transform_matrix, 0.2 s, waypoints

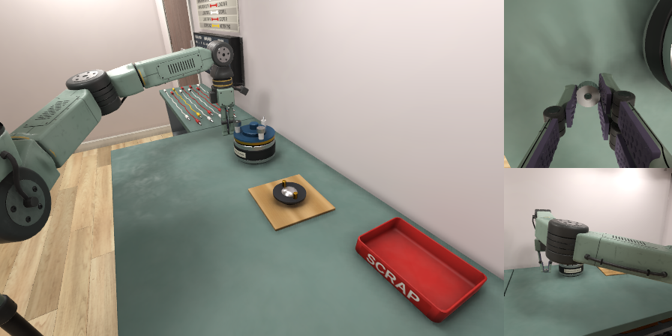R 817 186 57, 0 0 -100, -43 -90 0, 23. Base. Camera 319 -465 403, 58 61 -54, 71 -70 -4
matrix: 0.904 -0.428 0.001 0.817 -0.428 -0.904 0.002 0.186 0.000 -0.002 -1.000 0.057; gripper: 0.023
base: 0.000 0.000 0.000

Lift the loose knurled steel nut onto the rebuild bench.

matrix: 0.905 -0.425 0.002 0.817 -0.425 -0.905 0.002 0.186 0.001 -0.002 -1.000 0.026; gripper: 0.018
